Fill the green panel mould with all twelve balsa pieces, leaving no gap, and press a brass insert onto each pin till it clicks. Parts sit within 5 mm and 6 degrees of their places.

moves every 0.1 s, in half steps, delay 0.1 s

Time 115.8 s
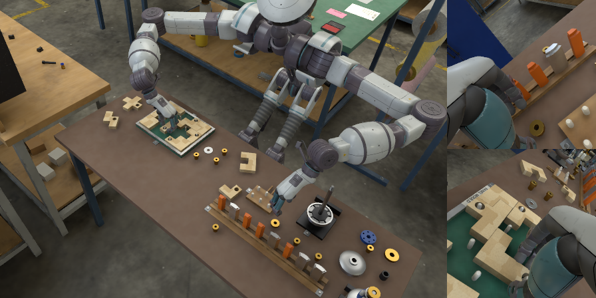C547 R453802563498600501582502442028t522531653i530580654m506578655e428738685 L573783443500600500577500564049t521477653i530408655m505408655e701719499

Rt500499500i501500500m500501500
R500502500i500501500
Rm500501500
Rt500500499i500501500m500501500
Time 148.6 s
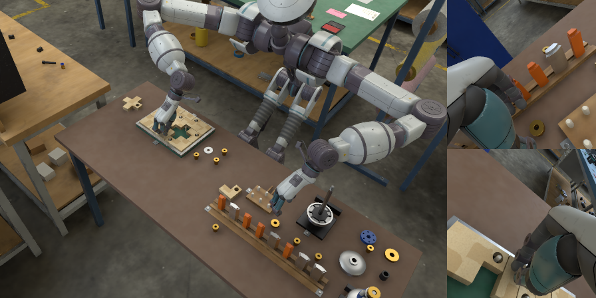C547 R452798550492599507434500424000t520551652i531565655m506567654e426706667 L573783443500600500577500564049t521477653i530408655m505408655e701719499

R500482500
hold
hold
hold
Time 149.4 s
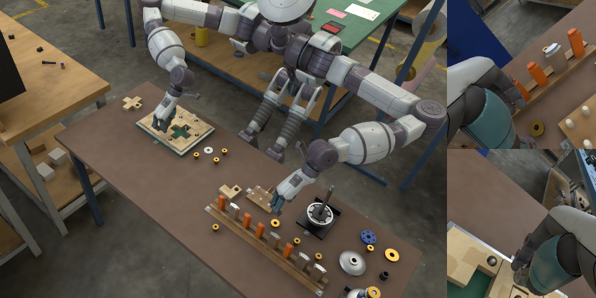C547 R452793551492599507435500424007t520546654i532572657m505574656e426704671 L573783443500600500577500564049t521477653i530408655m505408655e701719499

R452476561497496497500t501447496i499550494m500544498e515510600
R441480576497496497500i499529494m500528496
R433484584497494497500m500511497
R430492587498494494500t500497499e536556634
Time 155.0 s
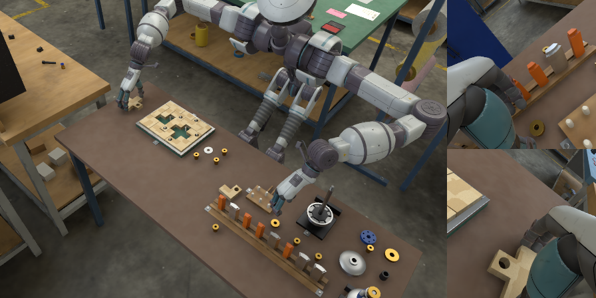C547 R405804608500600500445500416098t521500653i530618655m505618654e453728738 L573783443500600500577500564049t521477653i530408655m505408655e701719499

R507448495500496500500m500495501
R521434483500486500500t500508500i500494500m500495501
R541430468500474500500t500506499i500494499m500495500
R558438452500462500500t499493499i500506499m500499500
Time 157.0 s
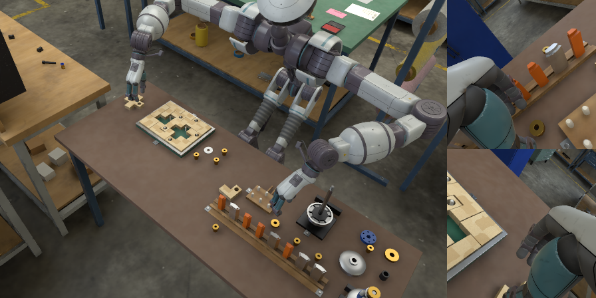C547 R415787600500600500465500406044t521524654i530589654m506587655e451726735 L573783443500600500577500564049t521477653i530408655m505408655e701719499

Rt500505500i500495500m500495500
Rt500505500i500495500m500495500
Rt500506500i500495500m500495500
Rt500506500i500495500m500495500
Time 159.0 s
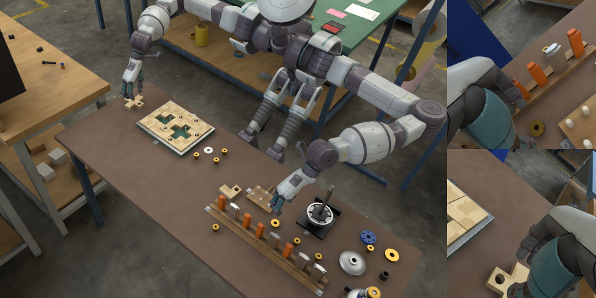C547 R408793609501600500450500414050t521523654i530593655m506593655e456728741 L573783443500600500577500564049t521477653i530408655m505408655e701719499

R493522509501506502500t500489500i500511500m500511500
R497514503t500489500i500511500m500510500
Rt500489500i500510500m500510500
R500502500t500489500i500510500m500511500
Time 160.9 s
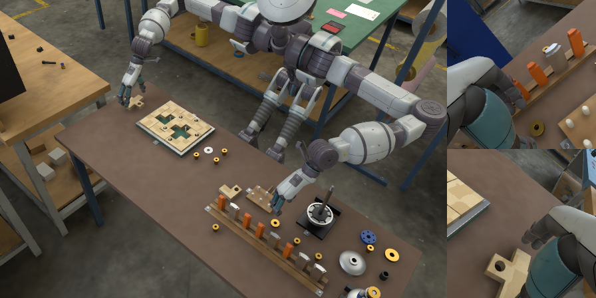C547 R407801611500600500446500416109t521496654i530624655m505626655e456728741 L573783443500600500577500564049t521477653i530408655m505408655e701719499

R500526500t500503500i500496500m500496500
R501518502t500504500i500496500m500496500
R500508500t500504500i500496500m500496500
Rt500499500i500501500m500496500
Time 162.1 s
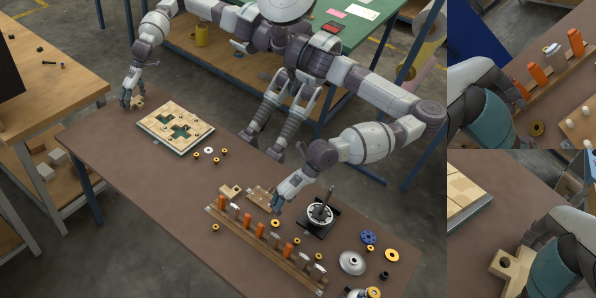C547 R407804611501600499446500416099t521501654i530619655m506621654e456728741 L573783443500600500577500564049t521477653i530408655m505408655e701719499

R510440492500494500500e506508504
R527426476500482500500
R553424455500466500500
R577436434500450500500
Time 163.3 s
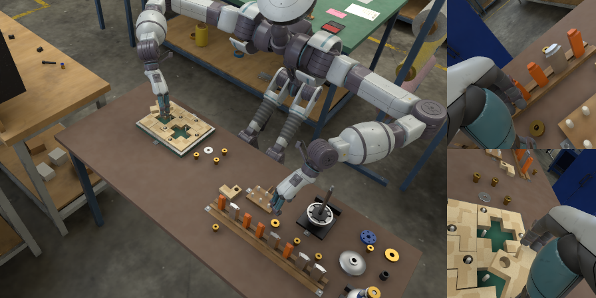C547 R452783573500600500543500410099t521501654i530619655m506620654e434715706 L573783443500600500577500564049t521477653i530408655m505408655e701720499

R590530420499442498500e457484369
R575538435499452498500e467498384
R556542451499464498500e478506410
R535540470499476498500e488508438
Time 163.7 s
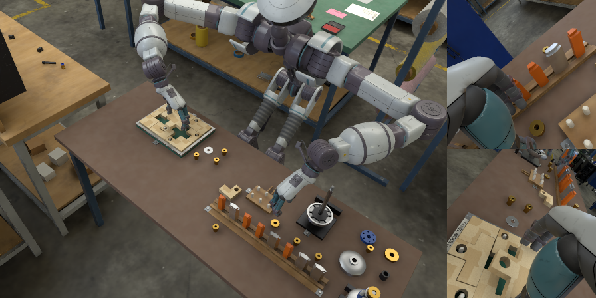C547 R467790559501600501571500430099t521501654i530619655m506620654e427714683 L573783443500600500577500564049t521477653i530408655m505408655e701720499

R518530486
R507520495498496501500
hold
hold
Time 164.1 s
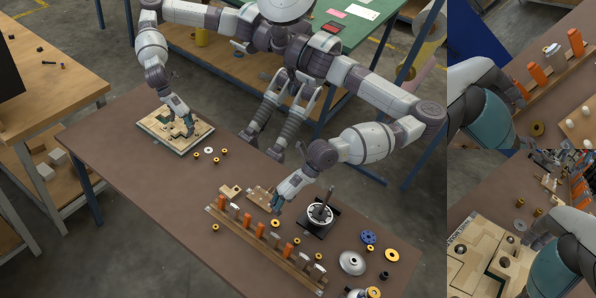C547 R470795557501600500575500434099t521501654i530619655m506620654e426715679 L573783443500600500577500564049t521477653i530408655m505408655e701720499

hold
R500506500
R500514500501500502500
R498518501
R500514500
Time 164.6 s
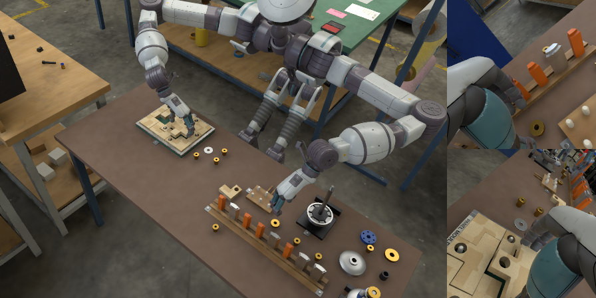C547 R470797557500600500575500434099t521501654i530619655m506620654e426715678 L573783443500600500577500564049t521477653i530408655m505408655e701720499

R500510500
hold
R498502501
hold
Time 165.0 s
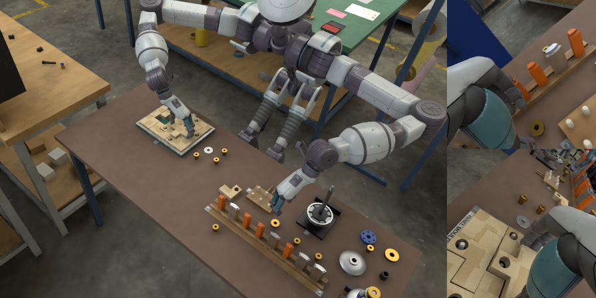C547 R470798557500600500575500434099t522501654i530619655m506620654e426716678 L573783443500600500577500564049t521477653i530408655m505408655e701720499

hold
hold
Rt501506500i500496500m499498500
Rt501500500i500499500m500499500
Rt500499500i500501500m500501500
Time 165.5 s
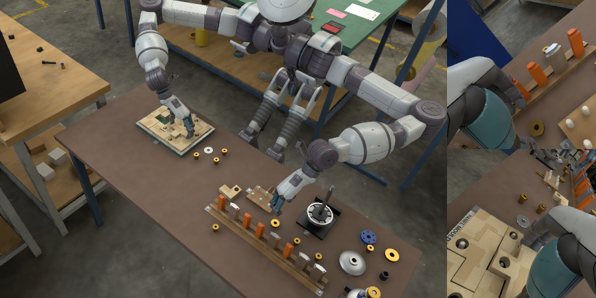C547 R469798557500600500575500434100t522500653i530620654m506620654e426716678 L573783443500600500577500564049t521477653i530408655m505408655e701720499

hold
Rt499500500i500501500m500502500
Ri500501500m500502500
Rt500495500i500505500m500505500
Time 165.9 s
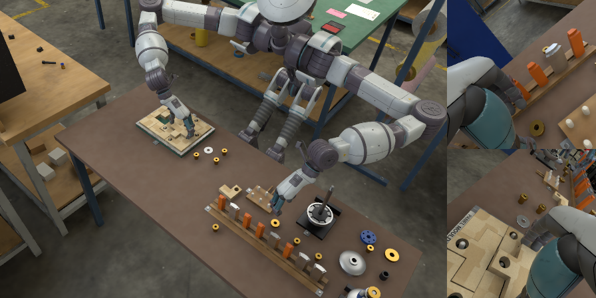C547 R469798557500600500575500434103t522498653i530621654m506622654e426716678 L573783443500600500577500564049t521477653i530408655m505408655e701720499

Rt500493500i500504500m500503500
R500498500
R500494500
R500490500
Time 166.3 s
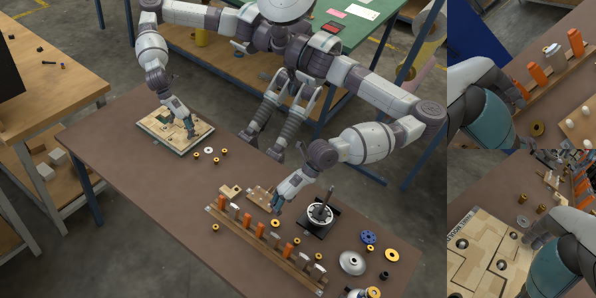C547 R469798557500600500575500434114t521491653i530626654m506626654e426716678 L573783443500600500577500564049t521477653i530408655m505408655e701720499

R500488500
hold
hold
hold
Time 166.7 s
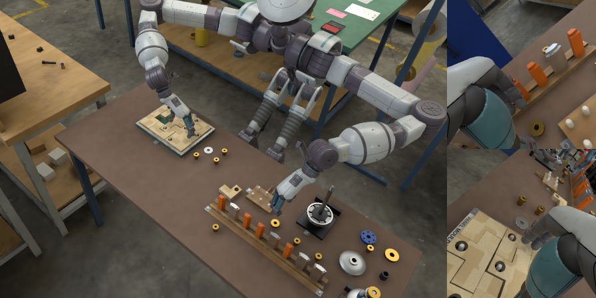C547 R469796557500600500575500434114t521491653i530626654m506626654e426716679 L573783443500600500577500564049t521477653i530408655m505408655e701720499

R502488495t500501500i500497500m500498500
R508478488t500504500i500494500m500495500
R521466467500502500500t500504500i500495500m500495500e496480469
R538464445t500504500i500495500m500495500e495472441
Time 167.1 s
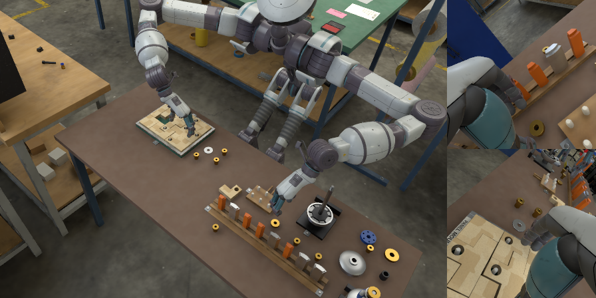C547 R471793554500600500575500434105t522495654i530620655m506621654e426714676 L573783443500600500577500564049t521477653i530408655m505408655e701720499

R556464416500502500500t500504500i500496500m500495500e495466405
R570470398500502500500t500504500m500496500e499466382
R578478386500502500500t500501500m500499500e505468366
R579486381500504500500t500505500i500495500m500498500e513474363 Le500498500
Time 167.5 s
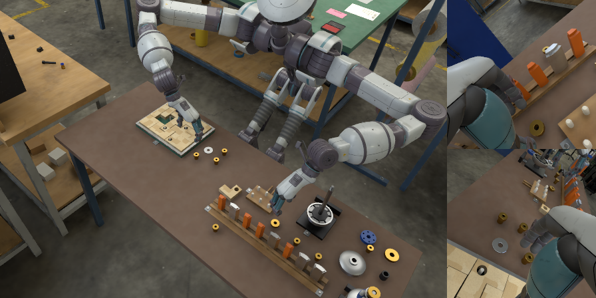C547 R484786535500600501574501433097t522499654i530616655m506617654e426707654 L573783443500600500577500564049t521477653i530408655m505408655e701720499

R581492380498504501500t500501500i500499500m500499500e521476362
R581494380t500504500i500498500m500498500e528480363 Le498492501
R581504382497502499500t500498500i500502500m499500500e537486364
R582504380497504499500i500502500e543494368
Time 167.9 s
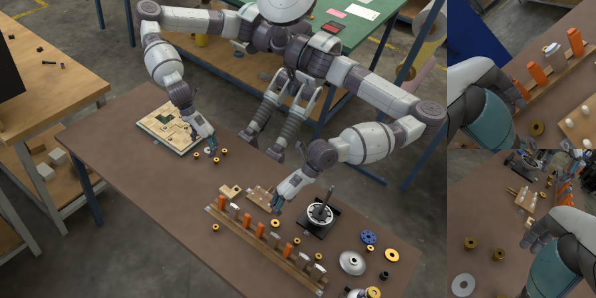C547 R500785512500600501573501431092t522502654i530614655m506615654e431703626 L573783443500600499577500564049t521477653i530408655m505408655e701719499

R581514380m500501500e552498368
R580518383498504501500e557504375 Le501498502
R573524392e556514388
R564528404496504500500e553518403
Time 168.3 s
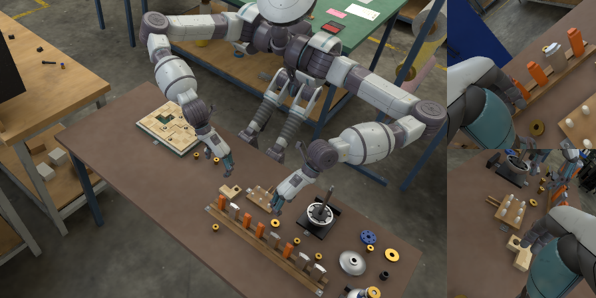C547 R517788489500600502571501430095t521500654i530615655m506616654e442704600 L573783443500600500577500564049t521477653i530408655m505408655e701719499

R549536426e545522425
R534536445e537522442
R518536469
R507526484
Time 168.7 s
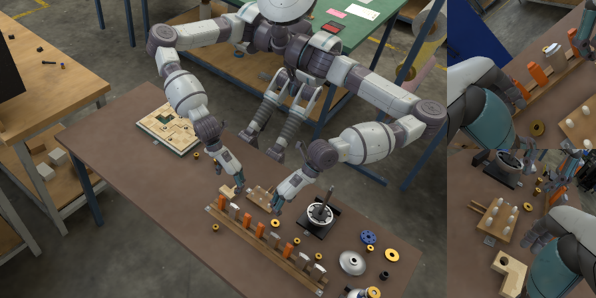C547 R525795477501600501570500429096t521500654i530615655m506616654e450708588 L573783443500600500577500564049t521477653i530408655m505408655e701719499

R500514496
hold
hold
hold
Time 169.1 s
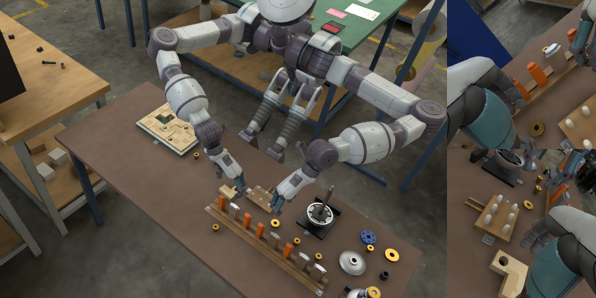C547 R525797476501600500570499429096t521500654i530615655m506616654e450709587 L573783443500600500577500564049t521477653i530408655m505408655e701719499

R500512500i500498500m500498500
R500524500t500503500i500495500m500495500
R500534500i500495500m500495500
R500532500500502500500t500503500i500495500m500495500e505510491
R500528500t500503500i500495500m500495500
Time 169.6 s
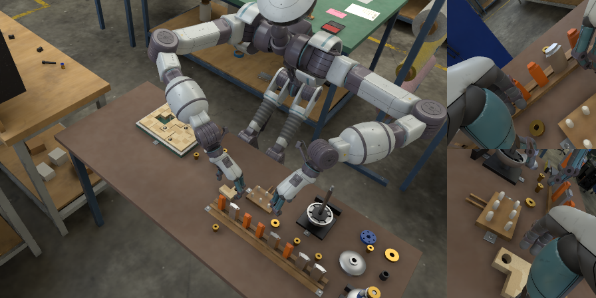C547 R525802476501600500570499429088t522502654i530611655m506611654e450712586 L573783443500600500577500564049t521477653i530408655m505408655e701719499

R500518500t500503500i500495500m500495500
R500510500t500503500i500495500m500495500
R500502500t500503500i500495500m500495500
Rt500503500i500495500m500495500
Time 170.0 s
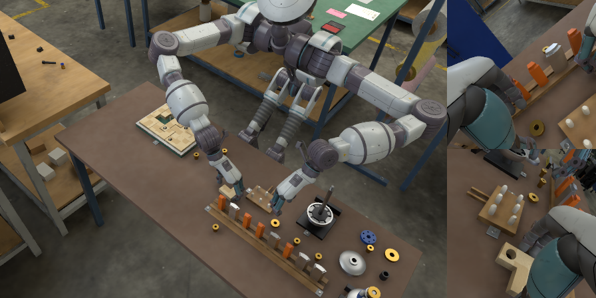C547 R525805476501600500569499428078t522506654i530604655m506605654e451713586 L573783443500600500577500564049t521477653i530408655m505408655e701719499

Rt500503500i500495500m500495500
Rt500503500i500495500m500495500
Rt500504500i500495500m500495500
Ri500495500m500495500
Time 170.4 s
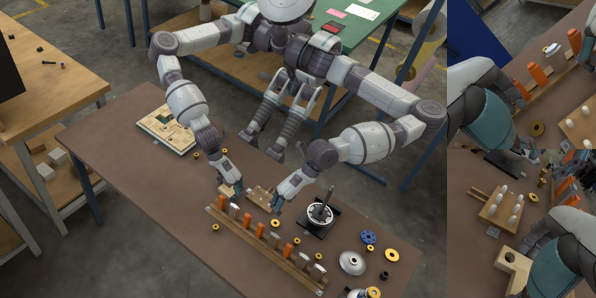C547 R525805476501600500569499428069t522509654i530598655m506599655e451713586 L573783443500600500577500564049t521477653i530408655m505408655e701719499

Rt500499500i500499500m500499500
Rt500504500i500498500m500499500
Rt500510499i500495499m500498499
Rt500515499i500493499m500497499
R500494500t500513499i500493499m500496499
R500484500t501514499i500490499m500493499
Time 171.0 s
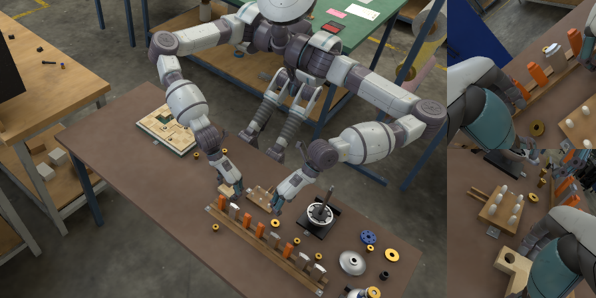C547 R525805476501600500569499428064t521512653i530596654m506597654e451713586 L573783443500600500577500564049t521477653i530408655m505408655e701719499

R497466503
R492446512e489470520
R478434531e478456537
R458434556e462456565
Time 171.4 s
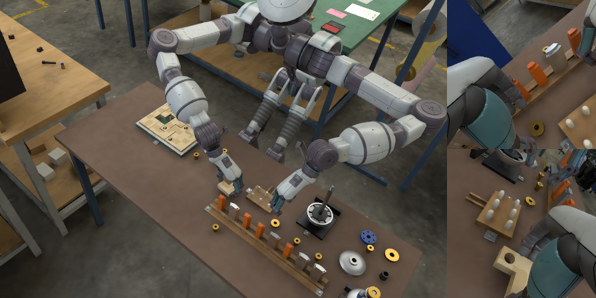C547 R524797478501600500569499428064t522511653i530595654m506596654e448707590 L573783443500600500577500564049t521477653i530408655m505408655e701719499

R438442580500498500500e447468591
R426452598e441478609
R419466607502498499500e441488619
R416476610502498499500e444498627
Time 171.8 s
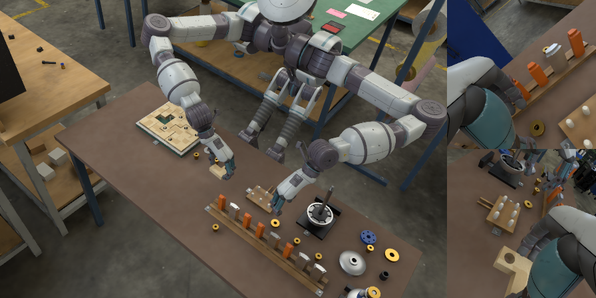C547 R511786494500600499570499429064t522511653i530595654m506596654e437702610 L573783443500600500577500564049t521477653i530408655m505408655e701720499

R416480610502496499500e450502631
R415488615e457510632
R415494615e464516634
R415498613504498498500e472520632
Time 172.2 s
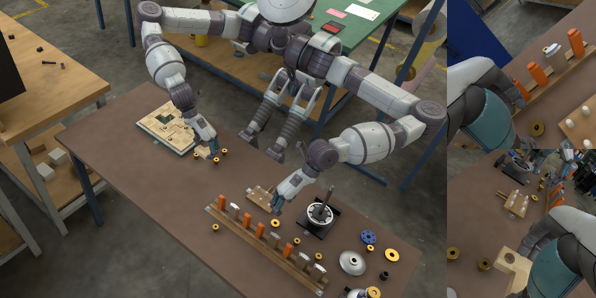C547 R495782516500600499571499430064t522511653i530595654m506596654e428703637 L573783443500600500577500564049t521477653i530408655m505408655e701719499

R415502613504496498500e479524634
R415504613e487526633
R415506613503498501500e496524632
R415512613503498501500e503526628
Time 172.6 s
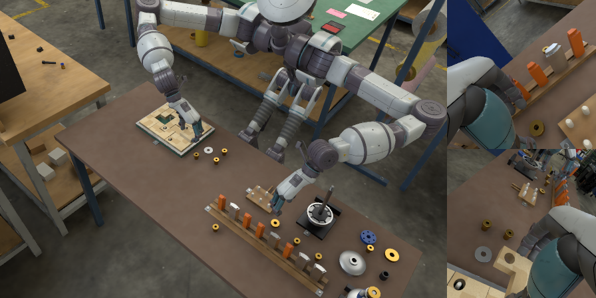C547 R478782538501600499572499431064t522511653i530595654m506596654e425708664 L573783443500600500577500564049t521477653i530408655m505408655e701719499

R415516613e510530624
R416520610502496499500e515532621
R420524604e520528606
R427532595e520526591
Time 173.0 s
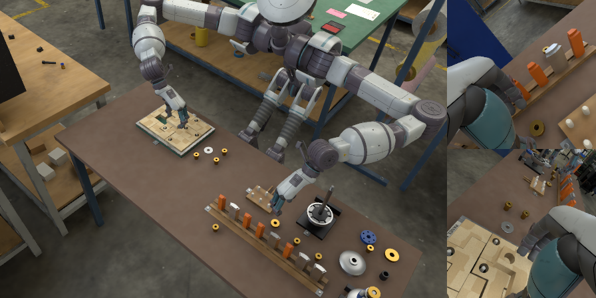C547 R461785560501600498574499432064t522511653i530595654m506596654e428714689 L573783443500600500577500564049t521477653i530408655m505408655e701719499

R439534579503498501500
R453536560
R470534538
R484528519
